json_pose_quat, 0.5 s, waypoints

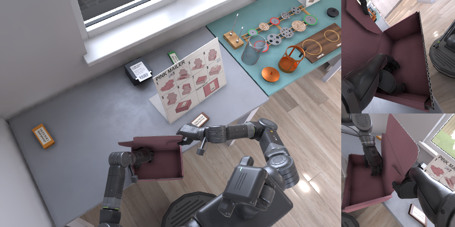R 381 -49 159, 5 21 -98, 92 37 12, 0, tips 32 55 116, 22 68 127, 4 49 122, -12 50 120, -28 56 109. L 429 133 20, 2 0 -100, 6 100 0, 50, tips 15 -14 124, 21 -79 125, 4 -81 125, -13 -80 121, -27 -82 109. Base. Camera 42 316 1428, 34 -28 -89, -56 -83 5
{"right": {"position": [0.381, -0.049, 0.159], "rotation": [0.038, -0.552, -0.827, -0.100], "gripper": 0.000, "thumb": [0.032, 0.055, 0.116], "index": [0.022, 0.068, 0.127], "middle": [0.004, 0.049, 0.122], "ring": [-0.012, 0.050, 0.120], "little": [-0.028, 0.056, 0.109]}, "left": {"position": [0.429, 0.133, 0.020], "rotation": [0.011, 0.029, 0.999, 0.001], "gripper": 0.050, "thumb": [0.015, -0.014, 0.124], "index": [0.021, -0.079, 0.125], "middle": [0.004, -0.081, 0.125], "ring": [-0.013, -0.080, 0.121], "little": [-0.027, -0.082, 0.109]}, "base": [0.000, 0.000, 0.000]}

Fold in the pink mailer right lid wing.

{"right": {"position": [0.378, -0.050, 0.155], "rotation": [0.045, -0.550, -0.829, -0.092], "thumb": [0.019, 0.066, 0.109], "index": [0.020, 0.038, 0.117], "middle": [0.004, 0.047, 0.121], "ring": [-0.012, 0.049, 0.120], "little": [-0.028, 0.054, 0.109]}, "left": {"position": [0.429, 0.137, 0.015], "rotation": [0.007, 0.027, 1.000, 0.007], "thumb": [0.015, -0.012, 0.124], "index": [0.021, -0.077, 0.125], "middle": [0.004, -0.077, 0.126], "ring": [-0.012, -0.080, 0.121], "little": [-0.028, -0.081, 0.109]}}
